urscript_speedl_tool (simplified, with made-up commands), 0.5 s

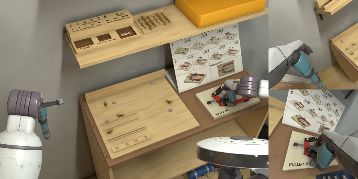R 445 1145 1017, -1 100 2, 3 -2 100, 6, tips 24 38 134, 27 73 136, 9 56 78. L -358 878 694, 0 100 0, 40 0 -92, 119, tips 22 14 152, 30 -130 154, 6 -130 154. Base. Camera 1195, -1 72 69, 100 2 0

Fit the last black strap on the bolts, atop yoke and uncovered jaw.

right: speedl(in_tool([0.000, 0.000, 0.023, 0.00, 0.00, 0.00]), a=5)
right: rq_move(255)
right: set_thumb([0.000, 0.000, 0.000])
right: set_index([0.000, 0.000, 0.000])
right: set_middle([0.000, 0.000, 0.000])
left: speedl(in_tool([0.000, 0.000, 0.000, 0.00, 0.00, 0.00]), a=5)
left: rq_move(0)
left: set_thumb([0.000, 0.000, 0.000])
left: set_index([0.000, 0.000, 0.000])
left: set_middle([0.000, 0.000, 0.000])
set_base([0.000, 0.000, 0.000])
